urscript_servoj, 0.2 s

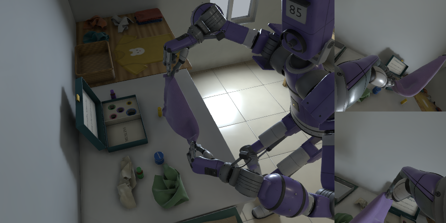R joints 136 35 -67 105 60 -83 71, 580 -43 443, 36 27 -89, 93 0 38, 0, tips 15 40 125, 17 52 126, 6 45 63, -10 43 56. L joints 56 51 -19 108 100 -39 44, 550 130 241, 0 -98 -21, -100 0 -1, 0, tips 14 -43 125, 23 -52 126, 3 -46 125, -13 -47 121. Torso joints 370. Base. Camera 745 625 971, -14 -68 -72, -97 26 -5
servoj([2.3770, 0.6150, -1.1674, 1.8329, 1.0532, -1.4420, 1.2306]) # right
rq_move(255) # right
set_thumb([0.015, 0.040, 0.125]) # right
set_index([0.017, 0.052, 0.126]) # right
set_middle([0.006, 0.045, 0.063]) # right
set_ring([-0.010, 0.043, 0.056]) # right
servoj([0.9846, 0.8900, -0.3297, 1.8858, 1.7496, -0.6724, 0.7593]) # left
rq_move(255) # left
set_thumb([0.014, -0.043, 0.125]) # left
set_index([0.023, -0.052, 0.126]) # left
set_middle([0.003, -0.046, 0.125]) # left
set_ring([-0.013, -0.047, 0.121]) # left
set_torso([0.370])
set_base([0.000, 0.000, 0.0000])

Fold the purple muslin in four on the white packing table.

rq_move(254) # right
set_thumb([0.016, 0.050, 0.121]) # right
set_index([0.018, 0.042, 0.122]) # right
set_middle([0.006, 0.044, 0.063]) # right
set_ring([-0.010, 0.042, 0.056]) # right
rq_move(251) # left
set_thumb([0.014, -0.028, 0.127]) # left
set_index([0.023, -0.072, 0.129]) # left
set_middle([0.005, -0.037, 0.110]) # left
set_ring([-0.011, -0.039, 0.113]) # left
